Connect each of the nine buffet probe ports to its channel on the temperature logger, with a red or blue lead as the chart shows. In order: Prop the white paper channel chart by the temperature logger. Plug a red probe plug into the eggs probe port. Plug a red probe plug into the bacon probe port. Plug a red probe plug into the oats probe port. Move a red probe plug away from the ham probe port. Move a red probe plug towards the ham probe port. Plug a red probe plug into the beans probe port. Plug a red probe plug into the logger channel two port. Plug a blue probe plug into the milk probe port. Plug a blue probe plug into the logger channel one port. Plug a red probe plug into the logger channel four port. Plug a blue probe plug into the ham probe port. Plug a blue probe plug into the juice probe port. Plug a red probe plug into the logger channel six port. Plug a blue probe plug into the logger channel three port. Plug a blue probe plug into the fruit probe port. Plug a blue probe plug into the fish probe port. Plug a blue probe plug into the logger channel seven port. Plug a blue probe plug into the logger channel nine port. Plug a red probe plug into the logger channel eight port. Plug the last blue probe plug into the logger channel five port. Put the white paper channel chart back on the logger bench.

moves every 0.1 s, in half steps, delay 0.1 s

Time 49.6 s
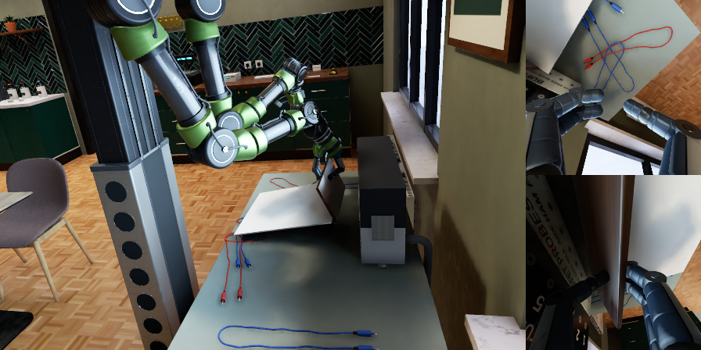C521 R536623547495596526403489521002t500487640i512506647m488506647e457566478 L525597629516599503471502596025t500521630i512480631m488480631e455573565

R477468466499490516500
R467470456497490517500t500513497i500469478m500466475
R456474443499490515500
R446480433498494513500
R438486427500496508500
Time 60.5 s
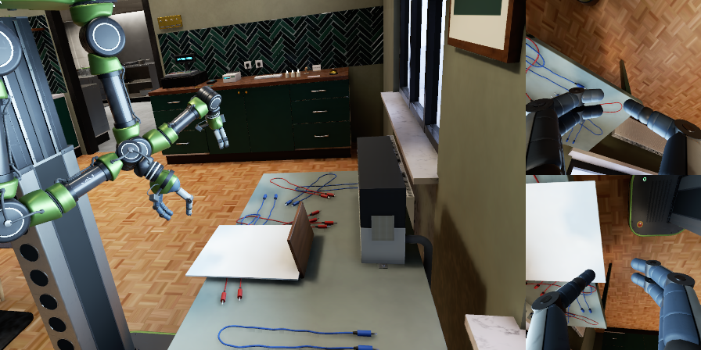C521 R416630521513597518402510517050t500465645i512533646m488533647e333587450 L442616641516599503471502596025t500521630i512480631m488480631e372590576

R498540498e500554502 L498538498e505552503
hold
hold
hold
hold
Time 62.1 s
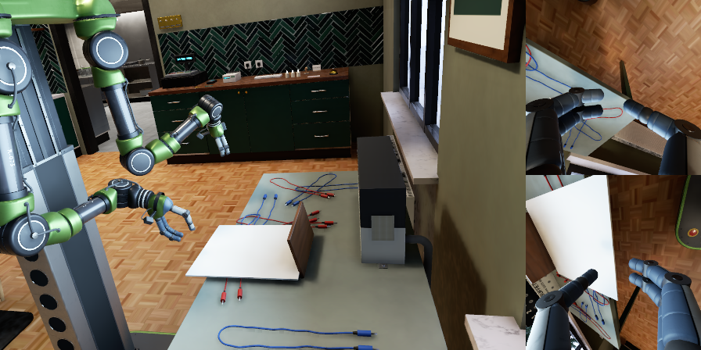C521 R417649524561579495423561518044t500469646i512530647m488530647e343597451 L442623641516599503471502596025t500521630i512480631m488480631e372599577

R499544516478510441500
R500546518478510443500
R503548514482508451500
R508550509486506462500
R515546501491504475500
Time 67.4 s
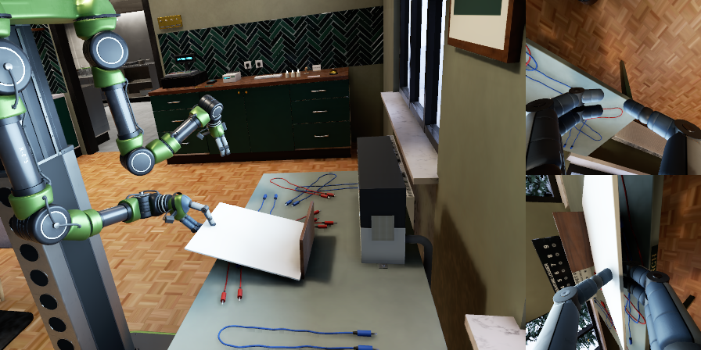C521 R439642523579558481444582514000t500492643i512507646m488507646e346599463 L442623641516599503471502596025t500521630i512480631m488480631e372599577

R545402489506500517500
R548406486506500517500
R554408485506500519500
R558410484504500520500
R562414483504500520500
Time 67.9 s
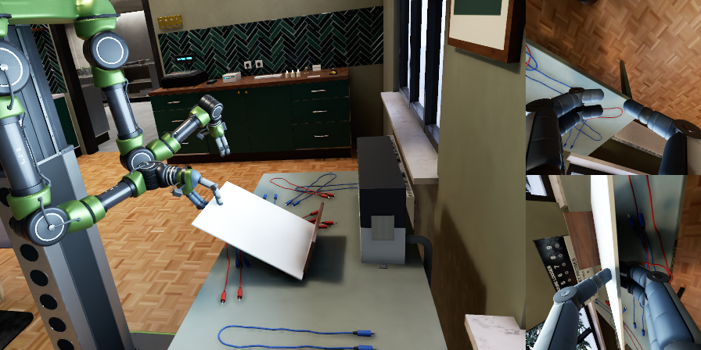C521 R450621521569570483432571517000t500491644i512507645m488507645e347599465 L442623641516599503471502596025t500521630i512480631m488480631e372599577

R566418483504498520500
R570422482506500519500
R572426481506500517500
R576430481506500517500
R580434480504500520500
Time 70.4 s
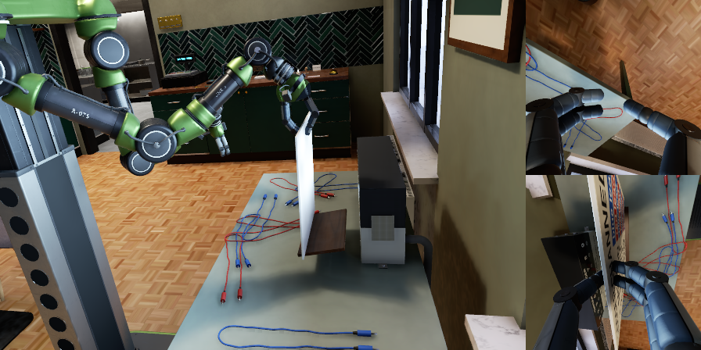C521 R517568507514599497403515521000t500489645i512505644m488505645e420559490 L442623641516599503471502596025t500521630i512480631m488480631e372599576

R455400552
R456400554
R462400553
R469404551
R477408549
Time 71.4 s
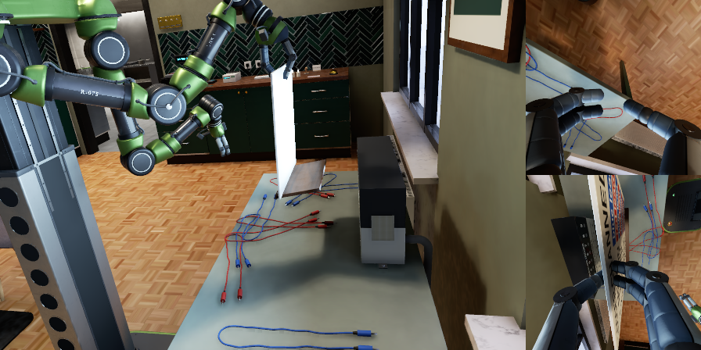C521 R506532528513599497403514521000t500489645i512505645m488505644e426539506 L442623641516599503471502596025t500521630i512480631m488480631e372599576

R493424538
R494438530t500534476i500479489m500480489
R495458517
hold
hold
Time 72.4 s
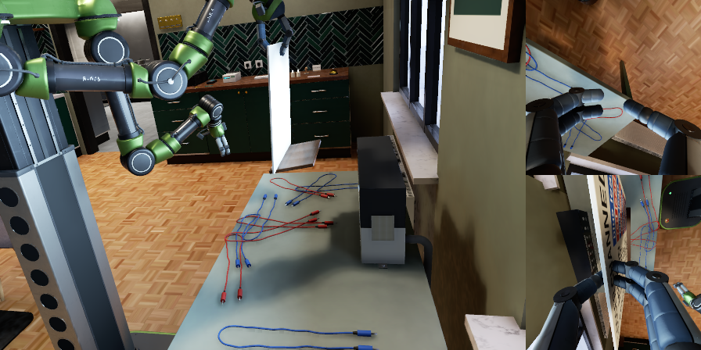C521 R506518536513599497403514521000t500490645i512505645m488505645e427526511 L442623641516599503471502596025t500521630i512480631m488480631e372599576

R493492497
hold
hold
B502501500
B509502500
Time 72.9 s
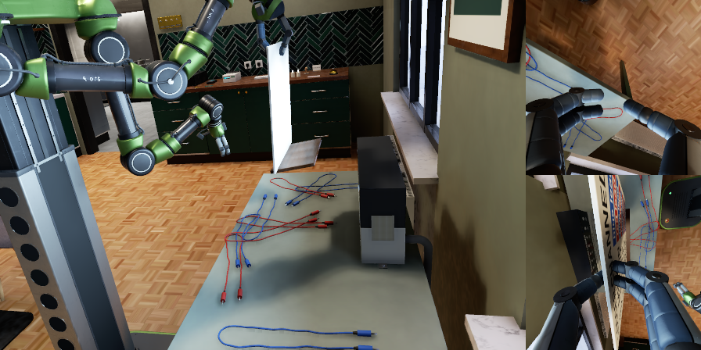C521 R506518536513599497403514521000t500490645i512505645m488505645e427526511 L442623641516599503471502596025t500521630i512480631m488480631e372599576

B519504500
B530506500
B538508500
B545510500
R502498498 B550511500
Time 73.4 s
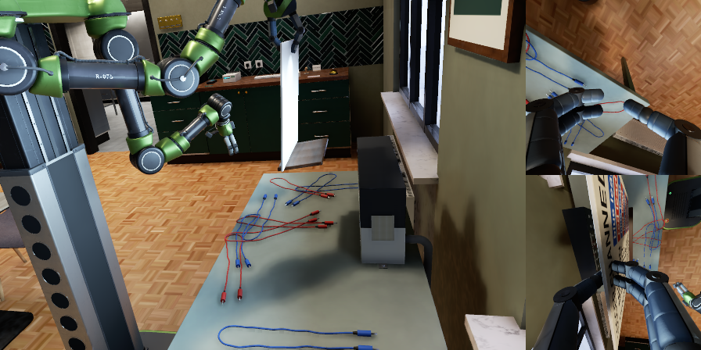C521 R520518536513599497403514521000t500490645i512505645m488505645e445526511 L457623641516599503471502596025t500521630i512480631m488480631e390599577

B552511500
Rt500534475i500479489m500480490 B552511501
B551511501
B547510500
B542509500
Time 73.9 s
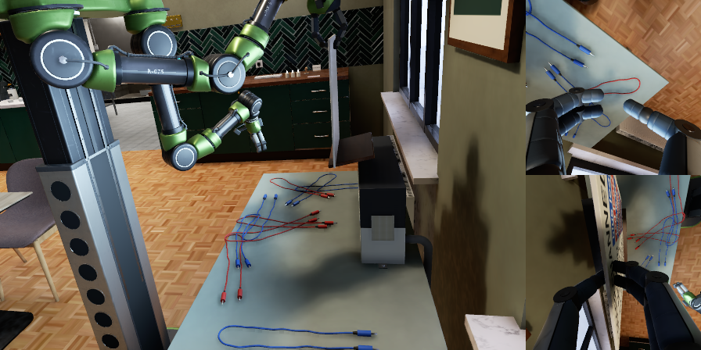C521 R549518537513599497403514521000t500490645i512505645m488505645e473526512 L486623642516599503471502596025t500521630i512480631m488480631e418599577

B535508500
B526506500
B516503500
B507501500
hold
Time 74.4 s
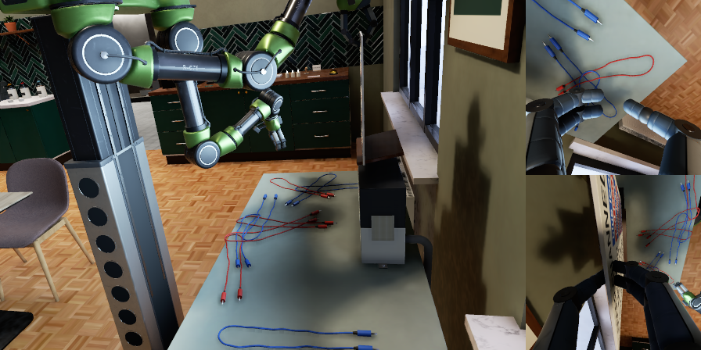C521 R565518537513599497403513521000t500490645i512506645m488505645e486526513 L501624642515599503471502596025t500521630i512480631m488480631e430599577

hold
hold
hold
hold
R513504493500502498500
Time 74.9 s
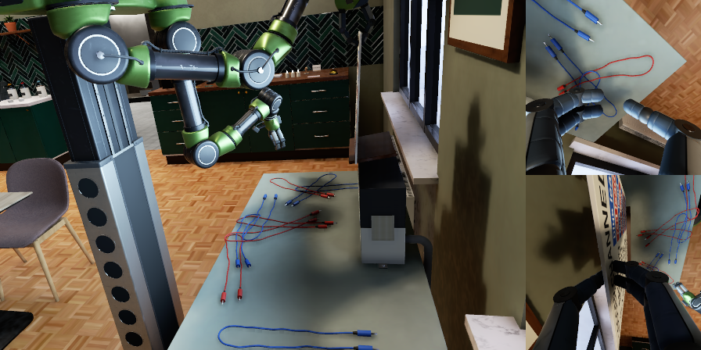C521 R563518537513599497403514521000t500490645i512506645m488505645e486526512 L500623642516599503471502596025t500521630i512480631m488480631e430599577

R520512488502504498500
R522520487502506498500
R520528488
R513532491
R509532494
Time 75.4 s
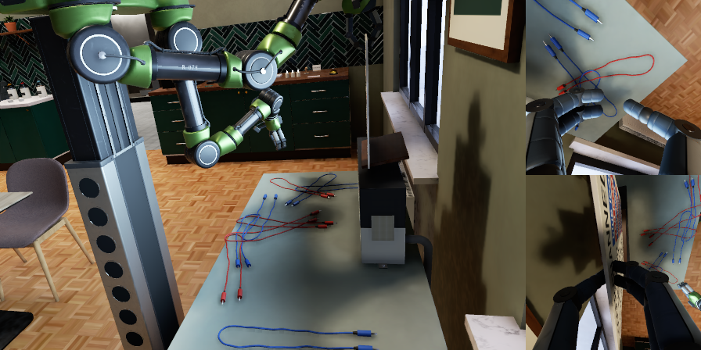C521 R568522536513599497404514523000t500490645i512506645m488505645e487526511 L501623642516599503471502596025t500521630i512480631m488480631e430599577

R513526493500500500500
R521514492501500504500
R529506490
R535502489501500506500
R536502489501500506500
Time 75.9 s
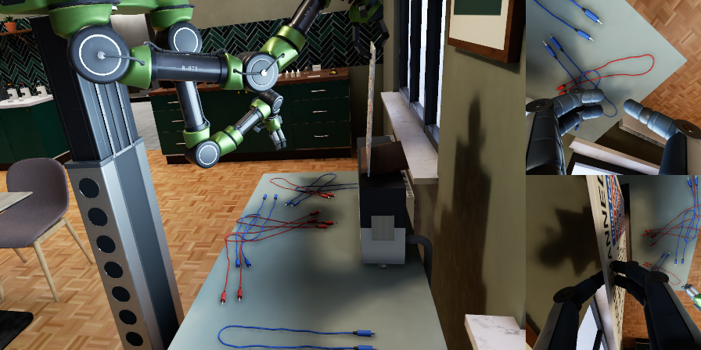C521 R572527535511599497404512524000t500490645i512505645m488506645e488527509 L501623642516599503471502596025t500521630i512480631m488480631e431599577

R536504489501502506500t500534475i500480490m500480490
R536504489503500505500
R537508491503500505500
R537508491
R533508491501500504500
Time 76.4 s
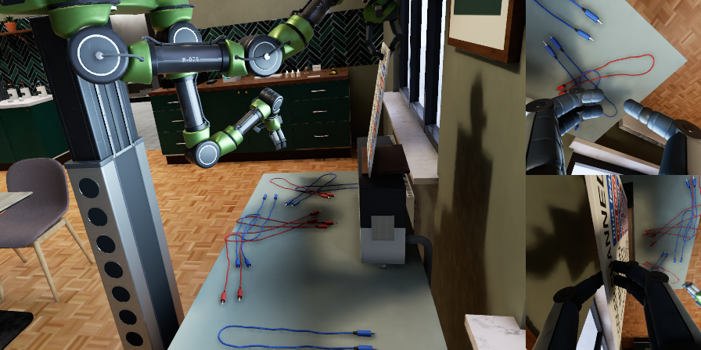C521 R581529533506600499403506524000t500490645i512505645m488506645e491516506 L501623642516599503471502596025t500521630i512480631m488480631e431599577

R521506494
hold
hold
L498498498
hold
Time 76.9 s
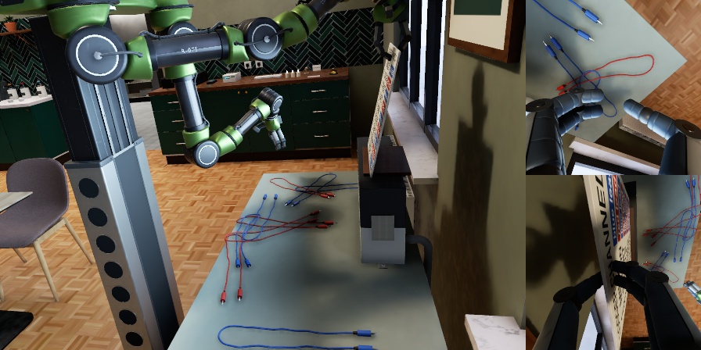C521 R585530532503600499403504524000t500490645i512505645m488506645e492508505 L500623642516599503471502596025t500521630i512480631m488480631e431599577

hold
R505502495
R511504494
R511504494
hold
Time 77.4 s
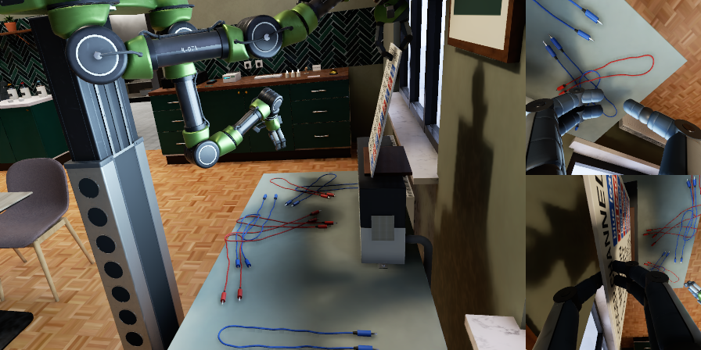C521 R586530532504600499403504524000t500490645i512505645m488506645e493506504 L500623642516599503471502596025t500521630i512480631m488480631e430599577

hold
hold
hold
R498506498500500500500t500528482i500485494m500485494
Rt500510495i500495498m500495498
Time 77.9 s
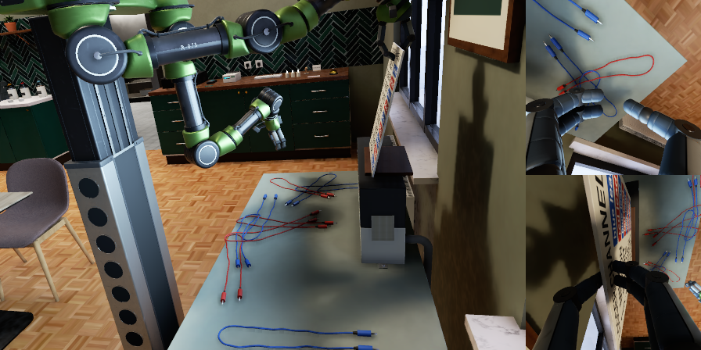C521 R587530532504600499403504524000t500490645i512505645m488506645e493503504 L500623642516599503471502596025t500521630i512480631m488480631e431599577

Rt500499500i500501500m500501500
Rt500498500i500502500m500502500
Rt500498499i500503500m500503500
R497502496t500497499i500504500m500504500
Rt500488500i500515501m500515501
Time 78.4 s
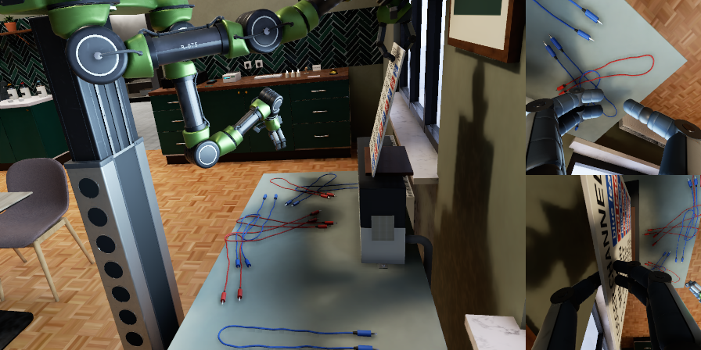C521 R587531532503600499403503524005t500486645i512508645m488509645e493503504 L500623642516599503471502596025t500521630i512480631m488480631e431599577

Rt500485501i500523501m500523501
Ri500523501m500523501
Ri500511500m500510500
Rt500498500i500501500m500500501
Ri500496500
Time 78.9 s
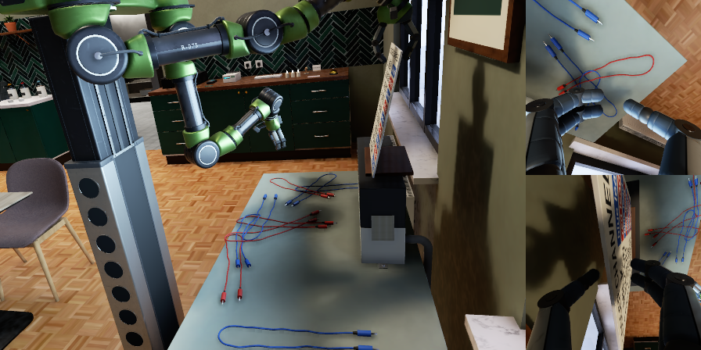C521 R588530531503600499403503524043t500471645i512532646m488531646e493504504 L500623642516599503471502596025t500521630i512480631m488480631e430599577

Rm500497500
Rm500498500
R493494497
R493474497499500496500
R493450497498500492500
R493426497497500486500
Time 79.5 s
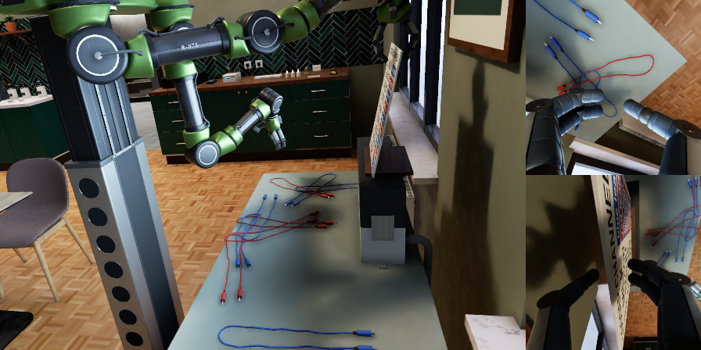C521 R587530532504600499403504524040t500471645i512528646m488528647e493504504 L500623642516599503471502596025t500521630i512480631m488480631e430599577

R487416498497502484500
R464424501495506485500
R434440505495510483500
R402464507495516483500
R377486508493520483500
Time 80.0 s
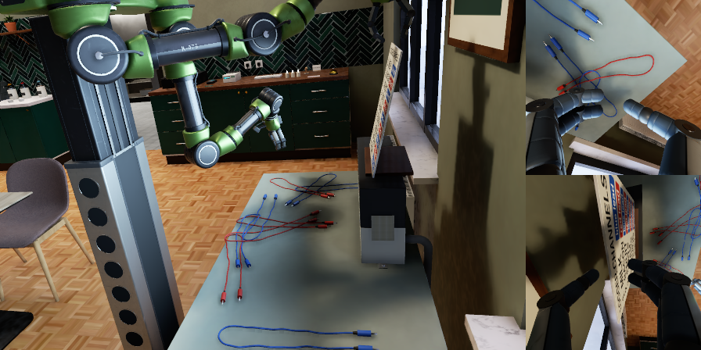C521 R584515532514599496404514526040t500471645i512528646m488528647e491507507 L500623642516599503471502596025t500521630i512480631m488480631e430599577

R362510503490528480500
R353532499487534476500
R350552495484540473500
R352566493484542471500
R372564491484538473500
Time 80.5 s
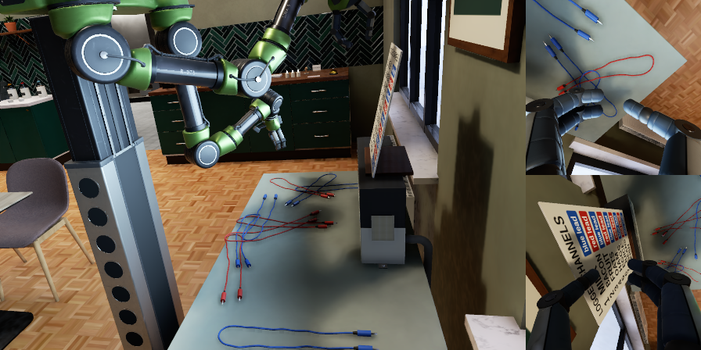C521 R556518533530594484416534543040t500471645i512528646m488528647e477541518 L500623642516599503471502596025t500521630i512480631m488480631e430599577

R396554492485532478500
R433534493489522486500
R464518495
hold
hold
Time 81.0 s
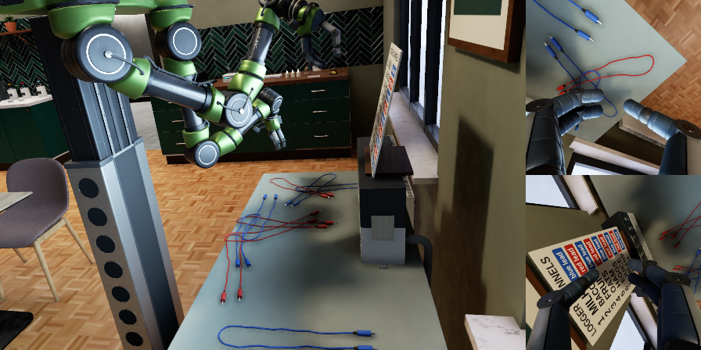C521 R540526532537588472430547554040t500471645i512528646m488528647e467553521 L500623642516599503471502596025t500521630i512480631m488480631e431599577

hold
hold
Rt500498500i500502501m500502500
Rt500488504i500512504m500512503
Rt500475504i500527504m500528504
Rt500462500i500534501m500534501
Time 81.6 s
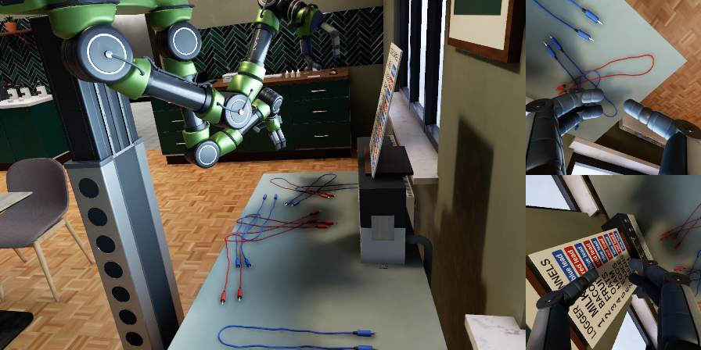C521 R540527531537588471430547554047t500467647i512532648m488531648e466553521 L500623642516599503471502596025t500521630i512480631m488480631e431599577

Rt500470497i500530497m500530497
Rt500479496i500521496m500521496
hold
Rt500495499
hold
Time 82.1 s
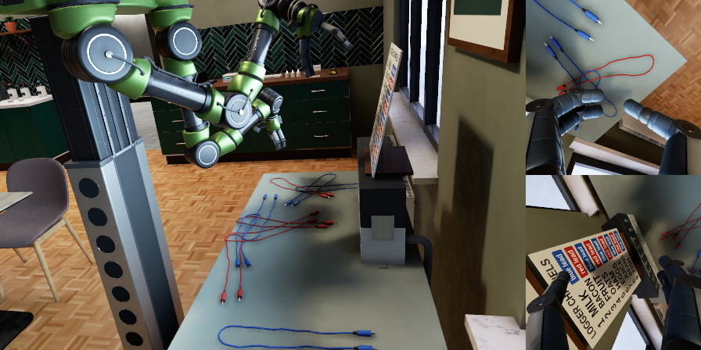C521 R540527531537588471430547554126t500427646i512572647m488572647e466553521 L500623642516599503471502596025t500521630i512480631m488480631e431599577

R491506487500502500500t500508500i500493500m500493500 L500498500
R483520467502506502500t500512500i500489500m500488500 L507498503
R471538438502510502500t500511499i500489499 L509498504
R459558408505516503500t500510499i500490499m500490499
R449572386507520503500t500511500i500489500m500490500
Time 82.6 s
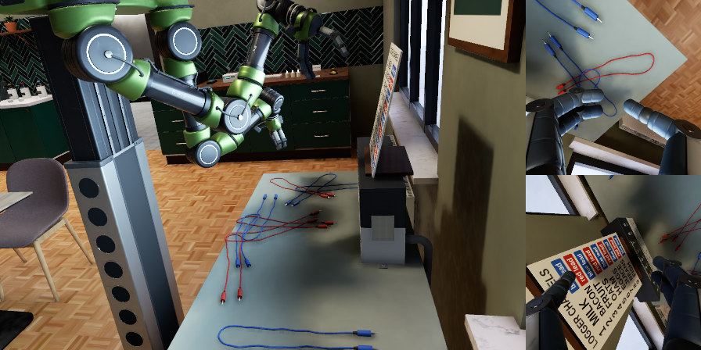C521 R537531526535589471432546557107t500437646i512561647m488562647e466556519 L502623643516599503471502596025t500521630i512480631m488480631e431599578

R440580371507522503500t500512500i500488500m500489499 L500496498
R436584366507524505500t500512500i500488500m500489500
R435584366507526505500t500512496i500488496m500489497
R435586368507526505500t500512490i500488490m500488491
R435586368507526503500t500514485i500487485m500487486
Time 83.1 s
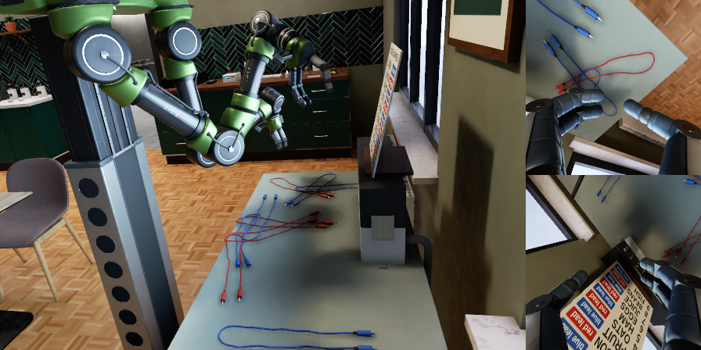C521 R526547501529591471441541569070t500456643i512542644m488544645e459573504 L502623643516599503471502596025t500521630i512480631m488480631e432599578

R435586366507526503500t500512488i500489488m500488487
R435584366507528503500t500511493i500490493m500489492
R433584367509528502500t500510498i500490498m500489497
R431584367509530502500t500506500i500495500m500494500
R431584367509530502500t500505500i500495500m500495500
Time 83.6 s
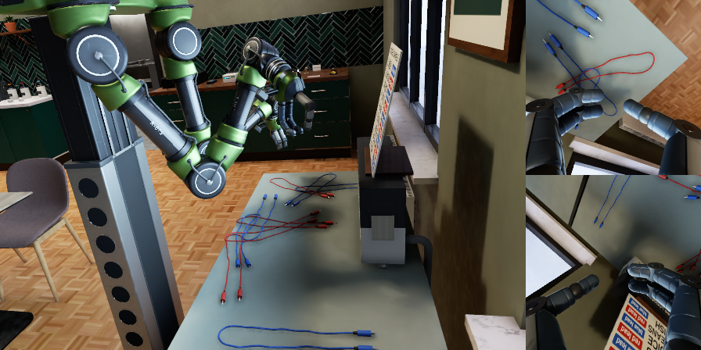C521 R512567471521593471455535582031t500475630i512524631m488524631e444589482 L502623643516599503471502596025t500521630i512480631m488480631e432599578

R431582367509532502500t500502499i500499500m500499500
R429582367511532502500t500507497i500495498m500495498
R427582370511532502500t500502499i500499499m500498499
R425582370510532500500t500505498i500496499m500496499
R425582370510534500500t500498502i500500501m500500501
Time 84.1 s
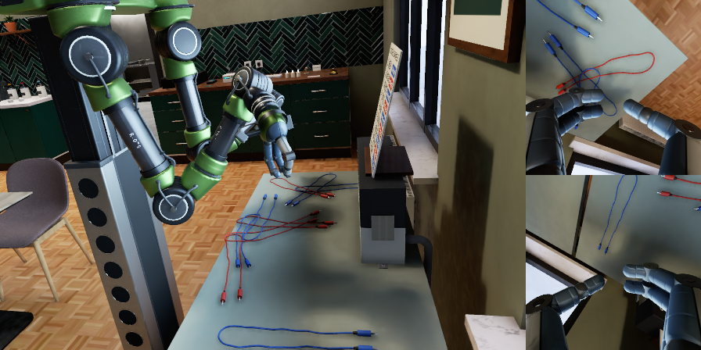C521 R500582448515595474472529592023t500481628i512520630m488520630e430596471 L502623643516599503471502596025t500521630i512480631m488480631e432599578

R423582371512536498500
R421580371512538498500
R419578371511540496500t500499500
R417578372511540496500
R416578374513542495500
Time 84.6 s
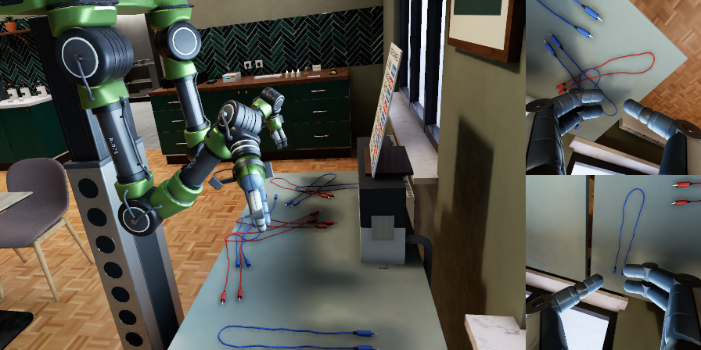C521 R483600419510598480500520598024t500479629i512520630m488520631e409599466 L502623643516599503471502596025t500521630i512480631m488480631e432599578

R414576374513546495500
R410574375513548493500
R406572376513552491500
R402568377514556489500
R399564382514560489500
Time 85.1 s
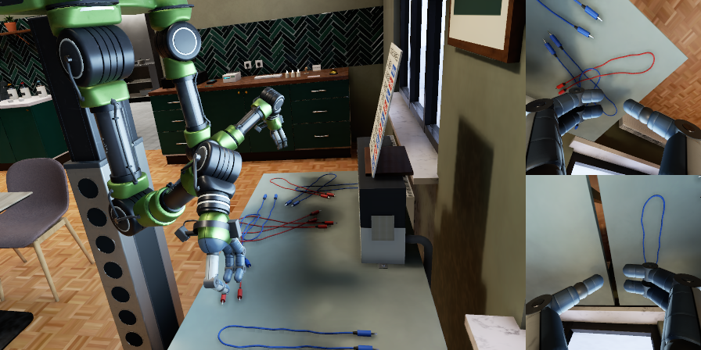C521 R467614397509599487530510595024t500479629i512520630m488520631e405599467 L502623643516599503471502596025t500521630i512480631m488480631e432599578

R403554393514558487500
R415542413512550489500
R437526439509538492500
R460512465503524495500 L498500500
hold
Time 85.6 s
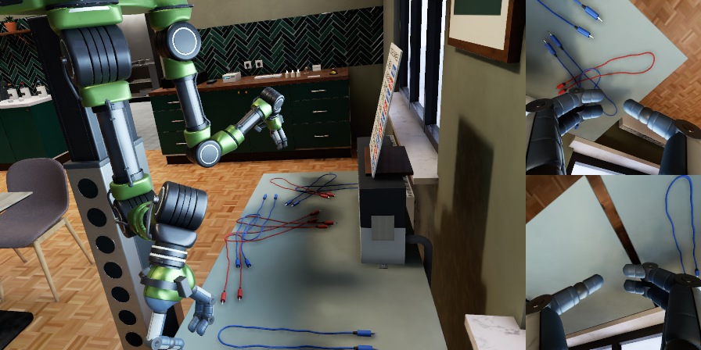C521 R451623379513599492560498580024t500479629i512520630m488520631e408599464 L502623643516599503471502596025t500521630i512480631m488480631e432599578

R493500495
hold
hold
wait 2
R500502502
L496500503
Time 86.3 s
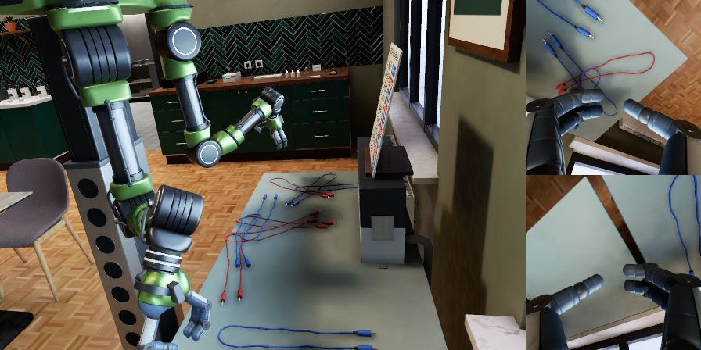C521 R449623378514599492563498578024t500479629i512520630m488520631e409599463 L502623643516599503471502596025t500521630i512480631m488480631e432599578

hold
hold
L498500500
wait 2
R498496500 L498496500
R498486500e502488498 L498486500e500488500
R500470500e502472498 L498470500e500472500
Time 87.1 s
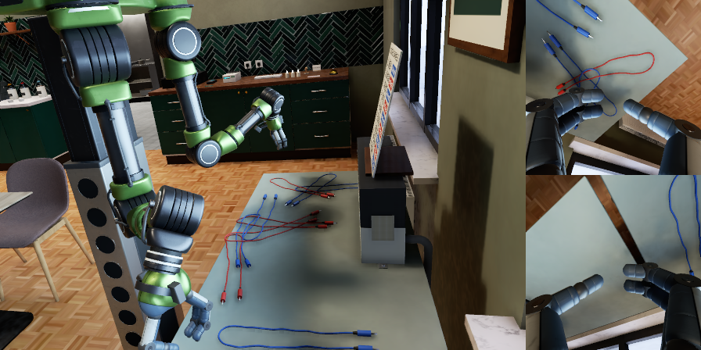C521 R450624378513599492563498578024t500479629i512520630m488520631e409599463 L502623643516599503471502596025t500521630i512480631m488480631e432599578

R500452500e502456498 L498452500e502456502
R498438500e503448495 L498438500e505448503
R498434500e503446495 L498434500e505446503
R498438500e502446498 L498438500e502446502
R498444500e502446498 L498444500e502446502
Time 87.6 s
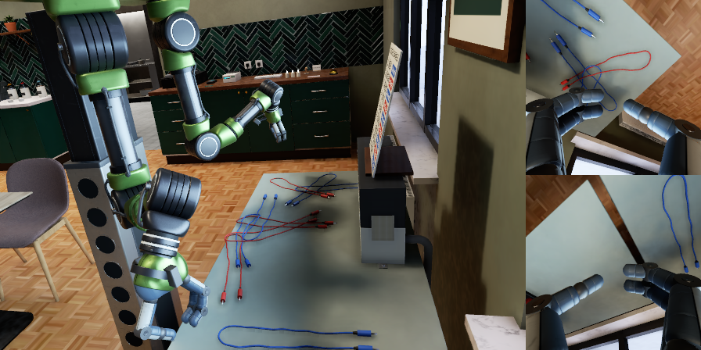C521 R450613378514599492563498577024t500479629i512520630m488520631e409589463 L502613643516599503471502596025t500521630i512480631m488480631e433589579

R498446500e500446500 L498446500e500446500
R498446500e500446500 L498446500500502500500e500446500
R498448498e500446500 L498448500e500446500
R498448500e500446500 L498448500e500446500
R498448500e500446500 L498448500500500500500e500446500
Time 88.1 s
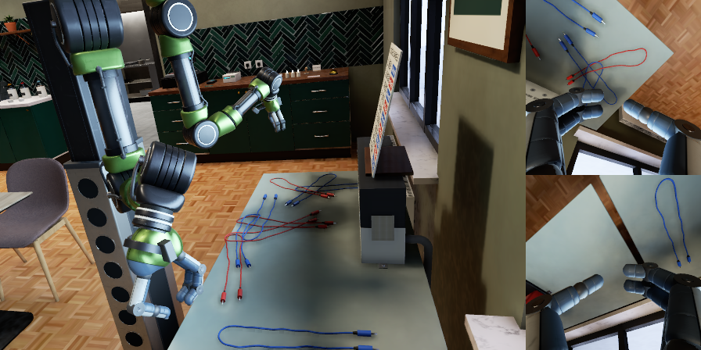C521 R450603378514599492563498578024t500479629i512520630m488520631e409580463 L502603643516599503472502596025t500521630i512480631m488480631e433580579

R498452500e498446502 L498452500e498446498
R498464500e498452502 L498464500e497452496
hold
hold
hold
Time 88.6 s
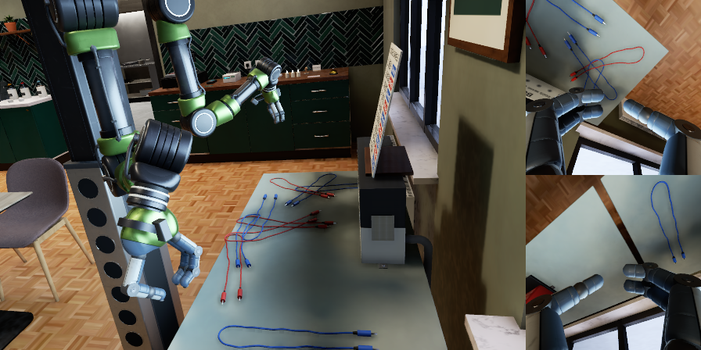C521 R450595378513599492563498578024t500479629i512520630m488520631e409570463 L502595643515599503472502596025t500521630i512480631m488480631e432570578

hold
L498498500
B507498499
B519495498
B533491498
B543488497
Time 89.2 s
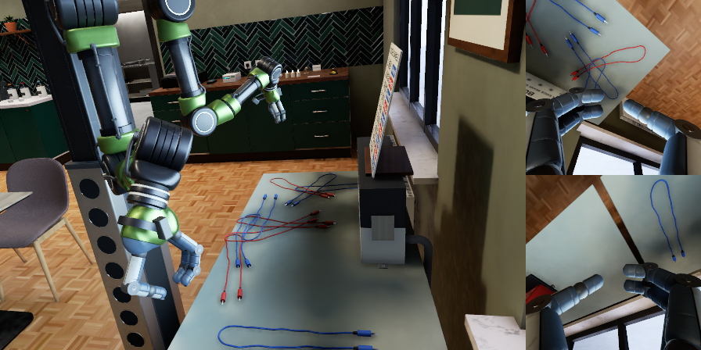C521 R451594377514599491563498577024t500479629i512520630m488520631e412570462 L504594642516599502472502596025t500521630i512480631m488480631e435570577

B547488497
B543489497
B534491497
B520494498
hold
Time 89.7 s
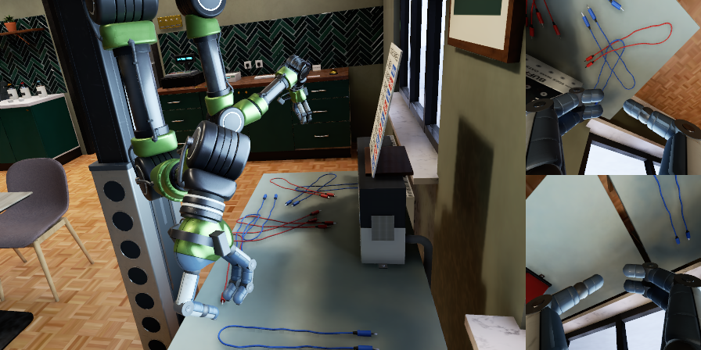C521 R474596364513599492564498577024t500479629i512520630m488520631e432570451 L530595628515599503473501596025t500521630i512480631m488480631e457570566

hold
hold
hold
hold
hold
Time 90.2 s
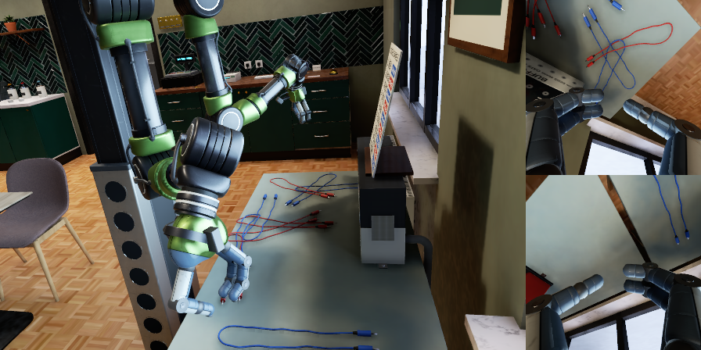C521 R471594365514599491564498577024t500479629i512520630m488520631e433570451 L527594629516599502473502596025t500521630i512480631m488480631e458570565

hold
hold
hold
hold
hold
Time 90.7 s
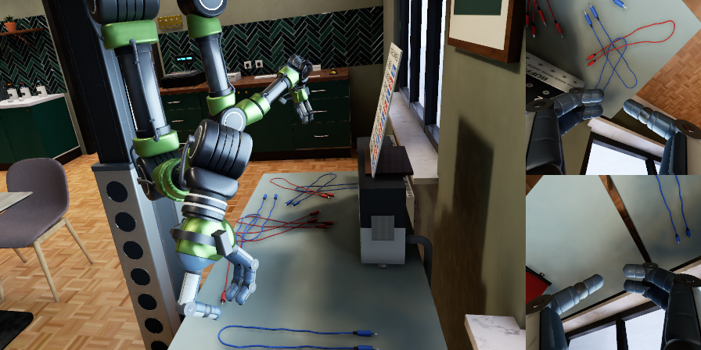C521 R473595364513599491564498577024t500479629i512520630m488520631e433570450 L529595628515599503473502596025t500521630i512480631m488480631e458570565

hold
hold
L495516478500498500500
L491532457
L484558426498496500500
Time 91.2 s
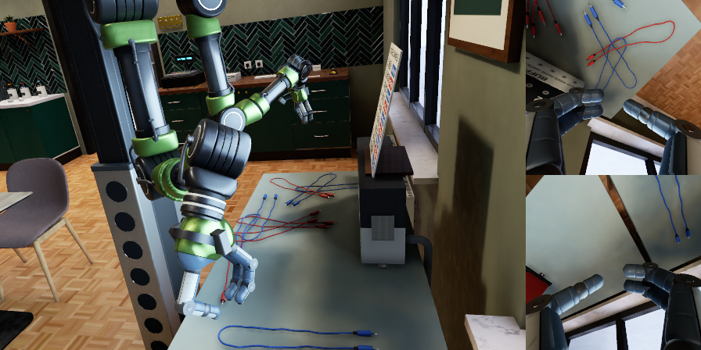C521 R473595364513599491564498577024t500479629i512520630m488520631e433570450 L529596627515599503473502596025t500521630i512480631m488480631e456570564

L481576402498494500500
L480590386496492501500
L478594378496492501500
L477596376496492501500
L477598374496492501500
